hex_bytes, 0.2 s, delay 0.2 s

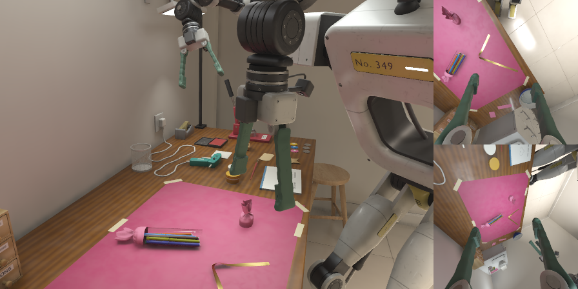R -49 152 1068, 21 83 -53, 91 -35 -20, 124. L 77 245 488, 0 100 0, 46 0 -89, 124. Camera 1296, 1 34 94, 100 -2 0

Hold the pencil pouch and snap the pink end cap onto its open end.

8317F194A7646F968F0008007FF800800800800000
